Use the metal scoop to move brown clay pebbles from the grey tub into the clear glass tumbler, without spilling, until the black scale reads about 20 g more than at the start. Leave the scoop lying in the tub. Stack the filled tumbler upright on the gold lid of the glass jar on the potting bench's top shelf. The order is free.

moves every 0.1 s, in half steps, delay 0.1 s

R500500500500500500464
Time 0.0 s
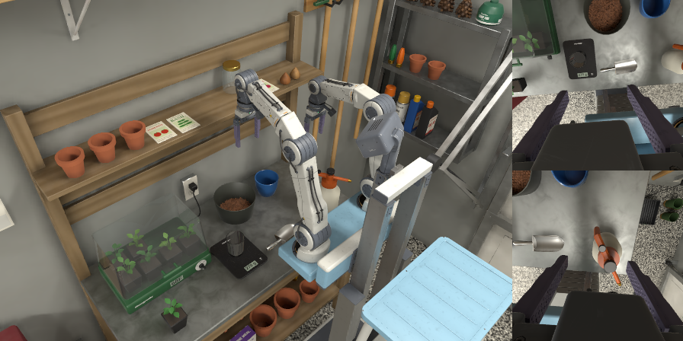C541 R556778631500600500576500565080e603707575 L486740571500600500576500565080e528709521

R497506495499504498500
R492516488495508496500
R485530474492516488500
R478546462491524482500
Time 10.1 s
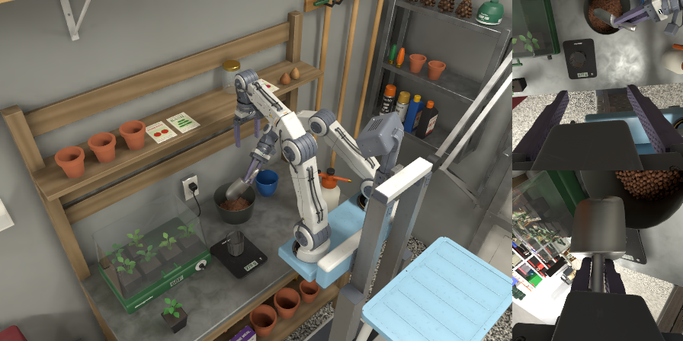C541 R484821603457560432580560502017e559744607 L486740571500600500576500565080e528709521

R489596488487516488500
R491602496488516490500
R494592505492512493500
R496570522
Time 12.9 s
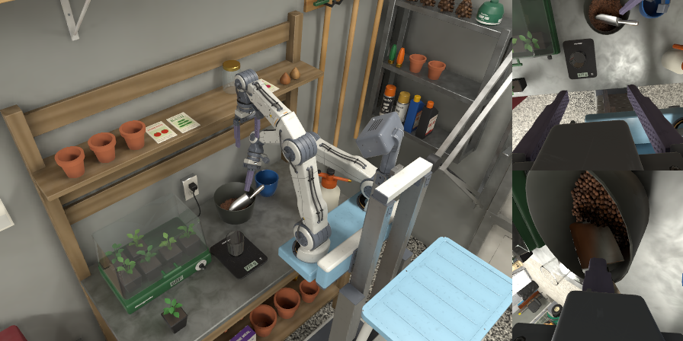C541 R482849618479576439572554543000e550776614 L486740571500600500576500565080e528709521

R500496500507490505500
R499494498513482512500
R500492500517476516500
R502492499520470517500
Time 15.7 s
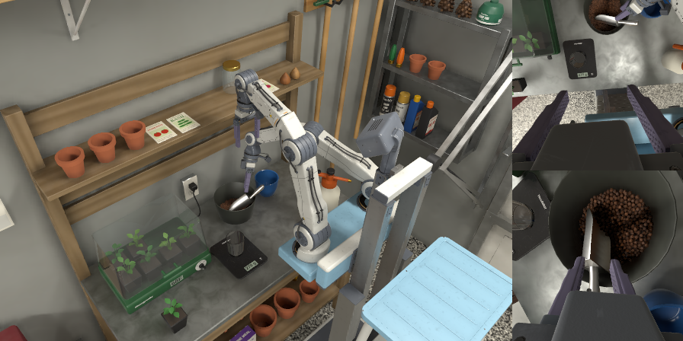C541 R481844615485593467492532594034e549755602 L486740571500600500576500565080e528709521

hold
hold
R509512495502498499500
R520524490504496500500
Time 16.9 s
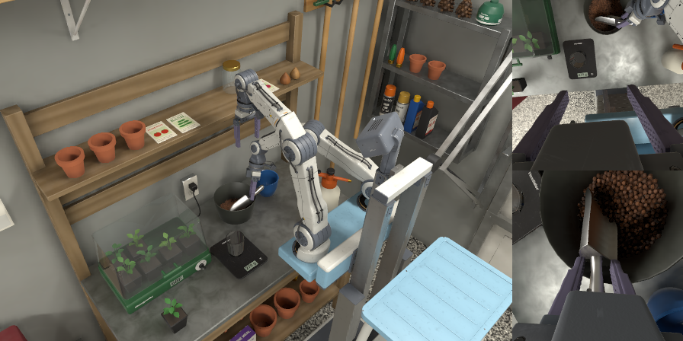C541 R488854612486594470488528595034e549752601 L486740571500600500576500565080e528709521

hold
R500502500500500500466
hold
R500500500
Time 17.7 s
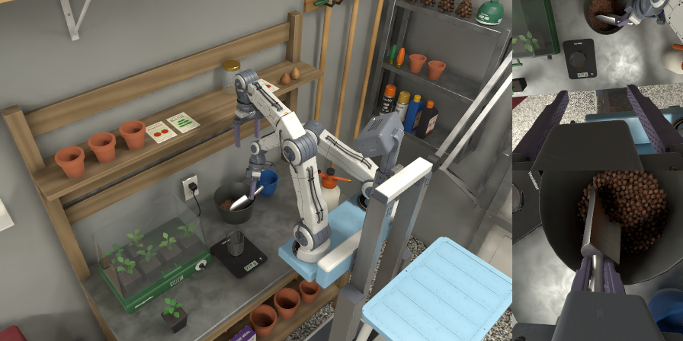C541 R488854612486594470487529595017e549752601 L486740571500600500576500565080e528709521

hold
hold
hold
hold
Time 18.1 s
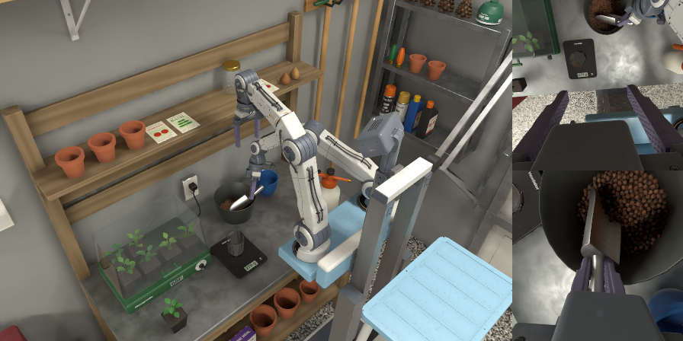C541 R488854612486594470487529595017e549752601 L486740571500600500576500565080e528709521

hold
hold
hold
hold
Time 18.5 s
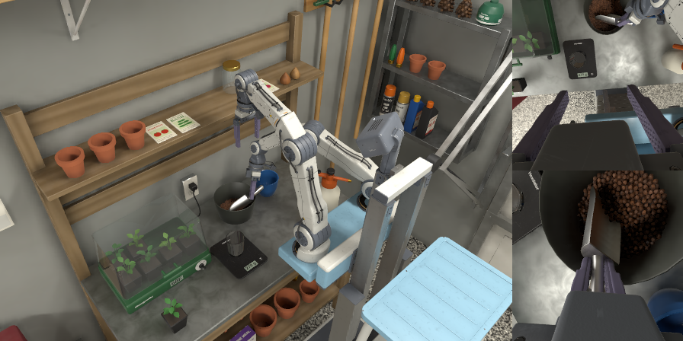C541 R488854612486594470487529595017e549752601 L486740571500600500576500565080e528709521

hold
hold
hold
hold
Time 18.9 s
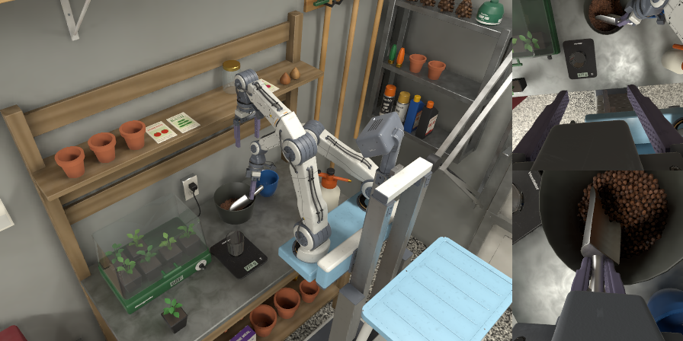C541 R488854612486594470487529595017e549752601 L486740571500600500576500565080e528709521

hold
hold
hold
hold
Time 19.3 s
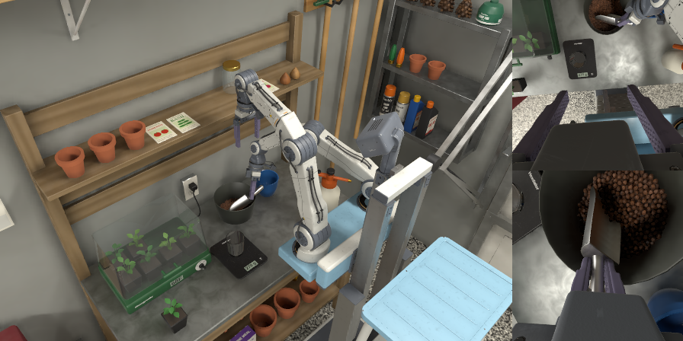C541 R488854612486594470487529595017e549752601 L486740571500600500576500565080e528709521

hold
hold
hold
hold
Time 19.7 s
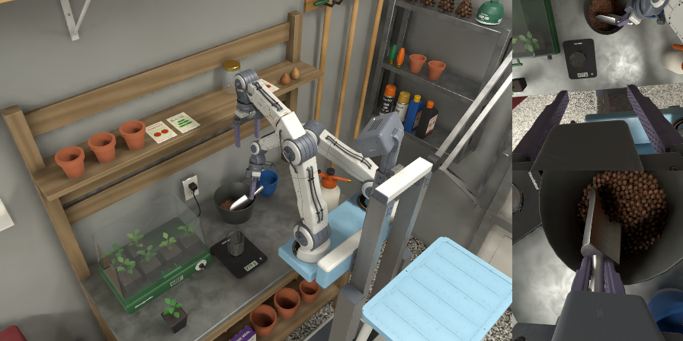C541 R488854612486594470487529595017e549752601 L486740571500600500576500565080e528709521

hold
hold
hold
hold
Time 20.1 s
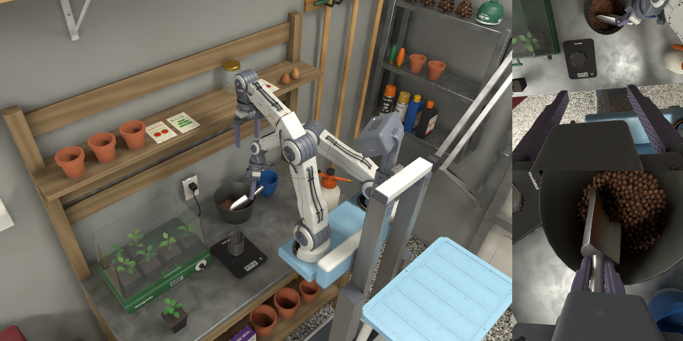C541 R488854612486594470487529595017e549752601 L486740571500600500576500565080e528709521

hold
hold
hold
hold
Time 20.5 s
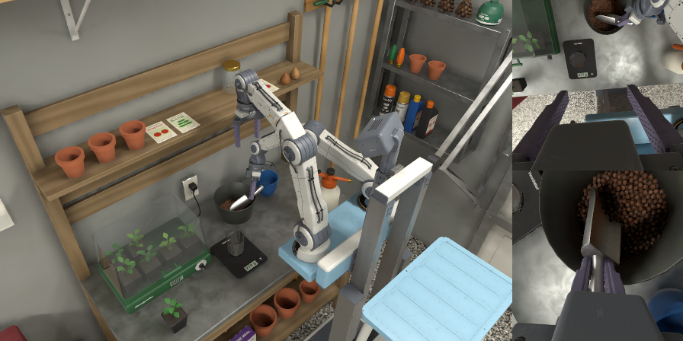C541 R488854612486594470487529595017e549752601 L486740571500600500576500565080e528709521

hold
hold
hold
hold
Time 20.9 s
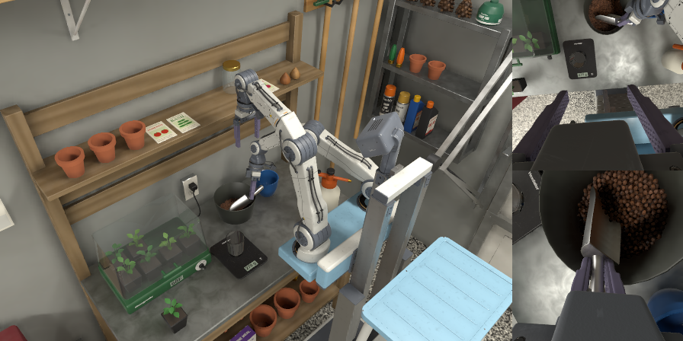C541 R488854612486594470487529595017e549752601 L486740571500600500576500565080e528709521

hold
hold
hold
hold
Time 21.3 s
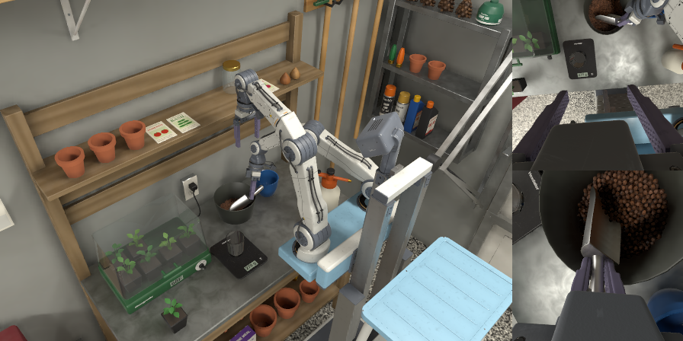C541 R488854612486594470487529595017e549752601 L486740571500600500576500565080e528709521

hold
hold
hold
hold
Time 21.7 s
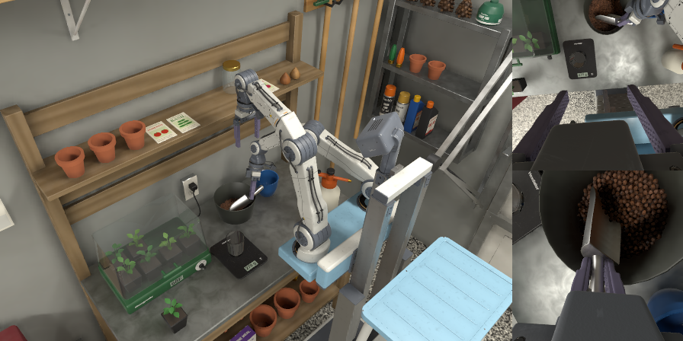C541 R488854612486594470487529595017e549752601 L486740571500600500576500565080e528709521

hold
hold
hold
hold
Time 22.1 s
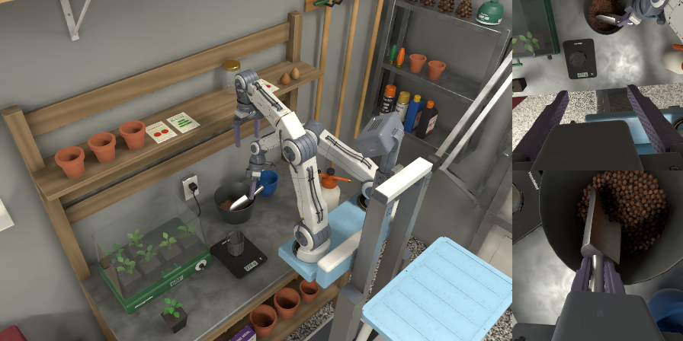C541 R488854612486594470487529595017e549752601 L486740571500600500576500565080e528709521

hold
hold
hold
hold
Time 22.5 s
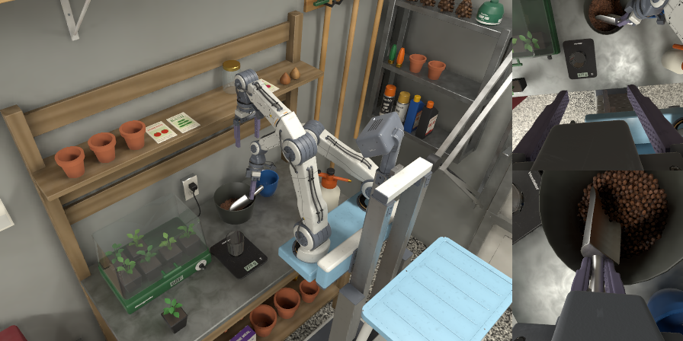C541 R488854612486594470487529595017e549752601 L486740571500600500576500565080e528709521

hold
hold
hold
hold
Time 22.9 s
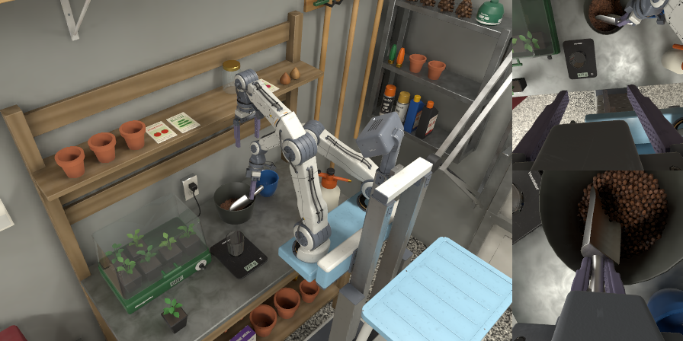C541 R488854612486594470487529595017e549752601 L486740571500600500576500565080e528709521

R499500498502502499500
R500496496500506496500
R499488489497512490500
R498478483496522484500
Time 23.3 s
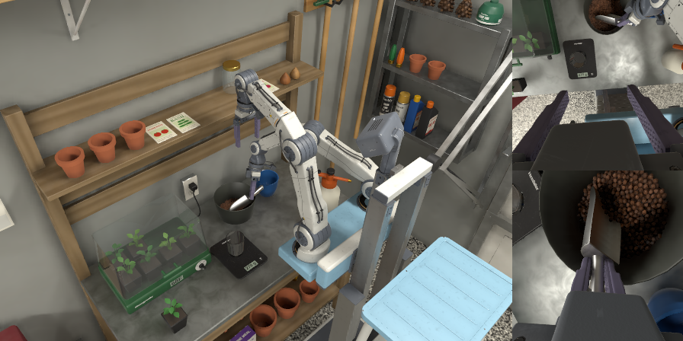C541 R488853612487594470490529595017e549752600 L486740571500600500576500565080e528709521

R495470478494530479500
R494464474492534475500
R493462472491536473500
R490462471490536471500
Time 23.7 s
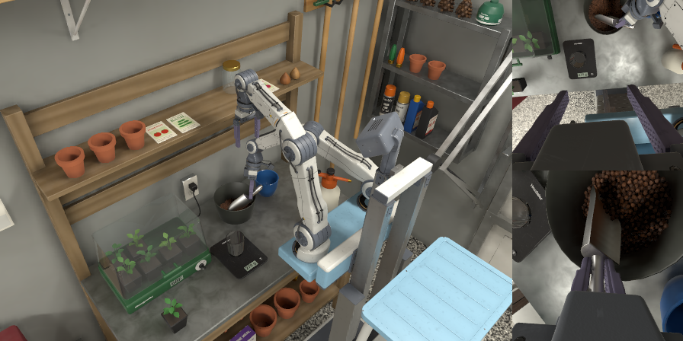C541 R487848608494594468511533594017e547753598 L486740571500600500576500565080e528709521

R489462474491536473500
R486462476491536473500
R484464477492534475500
R486470480494528479500
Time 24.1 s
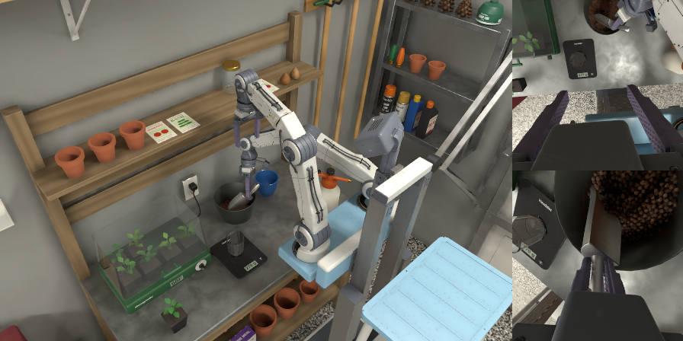C541 R484842603502593463537534587017e545757597 L486740571500600500576500565080e528709521

R489478488495520485500
R495486494495512491500
R498494496
hold
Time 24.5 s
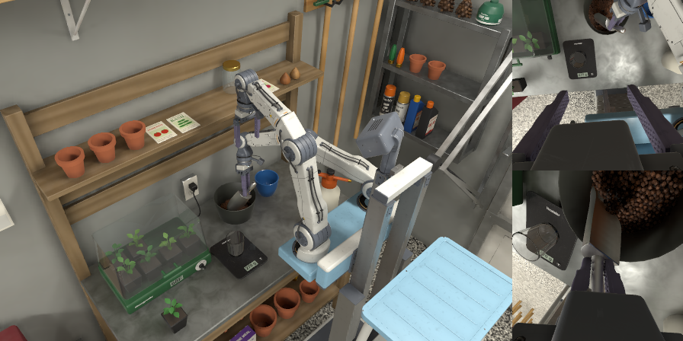C541 R483838601506591460550532580017e543761597 L486740571500600500576500565080e528709521

hold
hold
hold
hold
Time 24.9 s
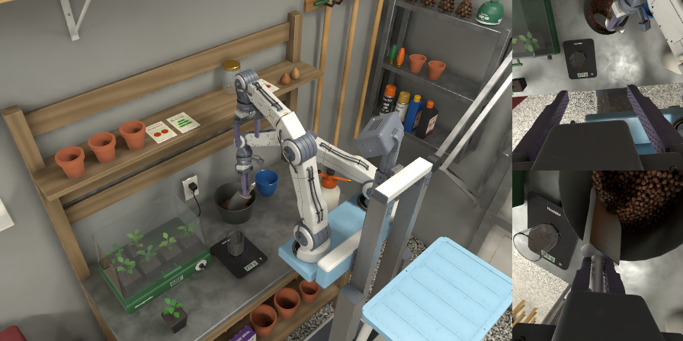C541 R483838601506591459550533580017e543761597 L486740571500600500576500565080e528709521

hold
hold
hold
hold
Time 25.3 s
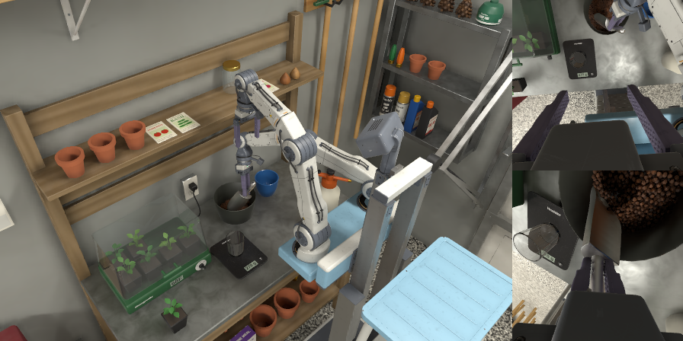C541 R483838601506591459550533580017e543761597 L486740571500600500576500565080e528709521

hold
hold
hold
hold
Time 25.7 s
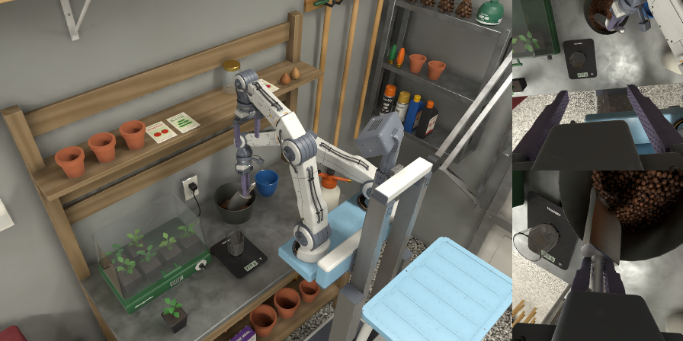C541 R483838601506591459550533580017e543761597 L486740571500600500576500565080e528709521

hold
hold
R498510501499502503500
R496524502496504506500
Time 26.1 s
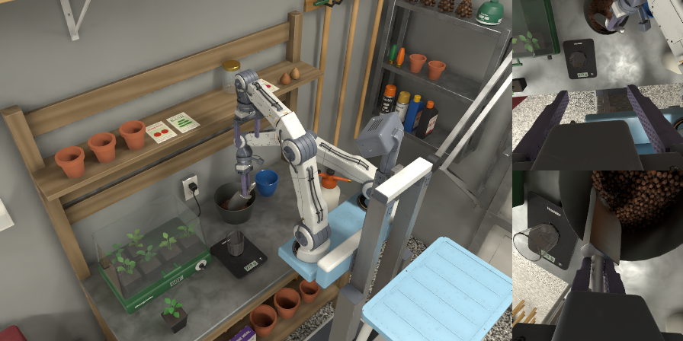C541 R483838601506591459550533580017e543761597 L486740571500600500576500565080e528709521

R496534509496504509500
R495536516497504508500
R497530524
R498524528502498504500
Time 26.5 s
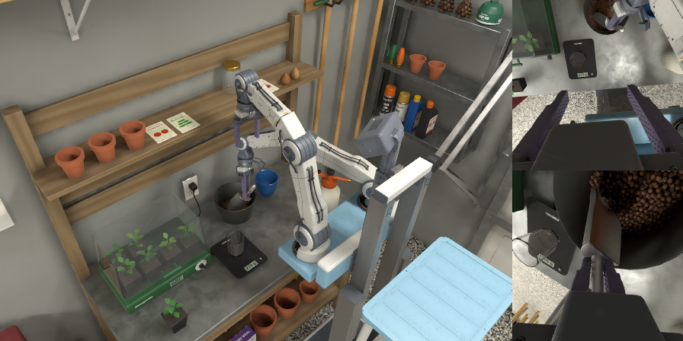C541 R482844603501591457551536578017e543763599 L486740571500600500576500565080e528709521

R501518533503496501500
R502514535504494500500
R504512538510488502500
R503508541513482503500
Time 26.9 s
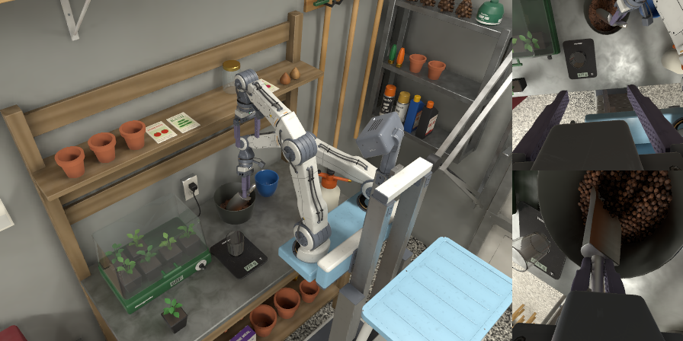C541 R482847608501591459548536580017e543768602 L486740571500600500576500565080e528709521

R502506544517478503500
R502506544520476503500
R503506537522474504500
R502504526524470503500
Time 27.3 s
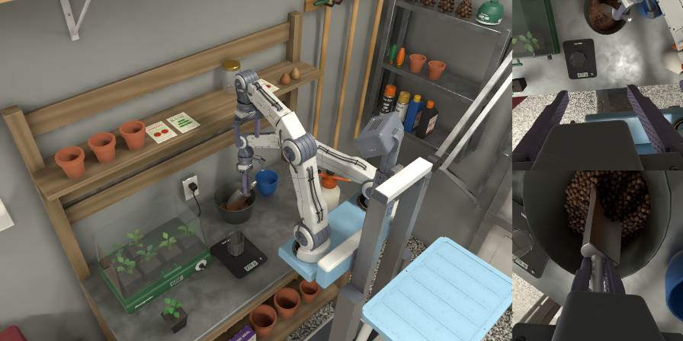C541 R483848616504595468535529589017e543770602 L486740571500600500576500565080e528709521

R501504515527466504500
R500504509529464503500
R499504507530464505500
R500504504530466505500
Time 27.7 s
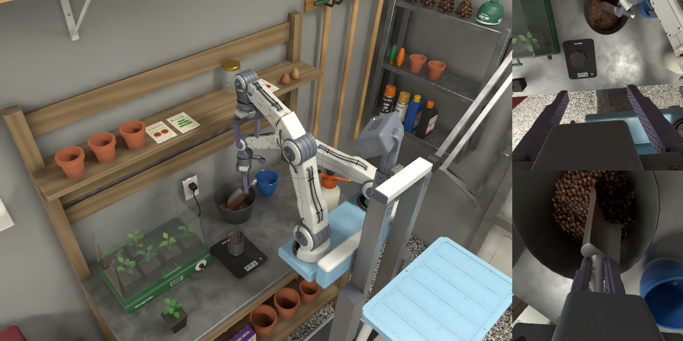C541 R483849619506599485515514598017e542764597 L486740571500600500576500565080e528709521

R499504503530466507500
R497502499530466507500
R497502499531466509500
R496502497531466509500
